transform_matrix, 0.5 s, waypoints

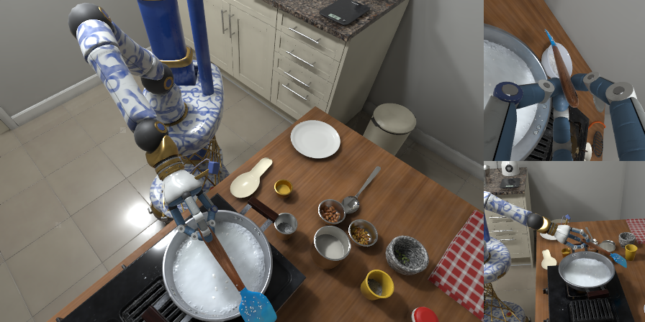R 666 237 354, 76 51 -40, 65 -61 45, 5, tips 0 -9 143, 13 8 146, -7 -1 142. Camera 902 328 965, -58 -3 -82, -2 100 -2
matrix: 0.017 0.650 0.760 0.666 0.605 -0.612 0.509 0.237 0.796 0.451 -0.404 0.354; gripper: 0.005; thumb: 0.000 -0.009 0.143; index: 0.013 0.008 0.146; middle: -0.007 -0.001 0.142

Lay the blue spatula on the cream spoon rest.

matrix: 0.343 0.203 0.917 0.587 0.503 -0.864 0.003 0.258 0.793 0.460 -0.399 0.353; thumb: 0.000 0.004 0.135; index: -0.011 -0.008 0.129; middle: 0.013 -0.008 0.129
